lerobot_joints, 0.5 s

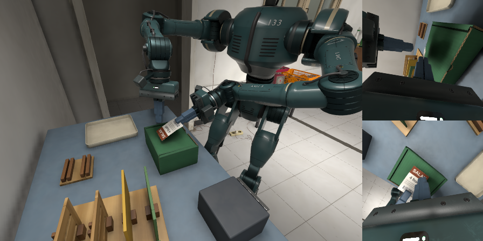R joints 97 25 -103 82 94 -75 31, 547 -95 154, 12 5 -99, 44 -90 1, 0. L joints 76 18 -108 112 -3 -71 9, 490 -59 131, 85 -38 -37, -34 15 -93, 0. Torso joints 375. Base. Camera 866 278 444, -64 -56 -52, -66 75 0
{"right_j1.pos": 97.4, "right_j2.pos": 24.7, "right_j3.pos": -102.9, "right_j4.pos": 81.9, "right_j5.pos": 93.8, "right_j6.pos": -74.9, "right_j7.pos": 30.7, "right_grip.pos": 0, "left_j1.pos": 75.9, "left_j2.pos": 18.2, "left_j3.pos": -107.5, "left_j4.pos": 112.3, "left_j5.pos": -2.9, "left_j6.pos": -71.0, "left_j7.pos": 8.7, "left_grip.pos": 0, "t1.pos": 374.9, "forward.pos": 0.0, "left.pos": 0.0, "turn_left.pos": 0.0}

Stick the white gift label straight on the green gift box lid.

{"right_j1.pos": 96.4, "right_j2.pos": 22.7, "right_j3.pos": -102.8, "right_j4.pos": 78.9, "right_j5.pos": 93.4, "right_j6.pos": -74.3, "right_j7.pos": 29.9, "right_grip.pos": 0, "left_j1.pos": 75.8, "left_j2.pos": 18.2, "left_j3.pos": -107.6, "left_j4.pos": 112.3, "left_j5.pos": -3.1, "left_j6.pos": -71.0, "left_j7.pos": 8.7, "left_grip.pos": 0, "t1.pos": 374.8, "forward.pos": 0.2, "left.pos": -0.2, "turn_left.pos": 0.0}
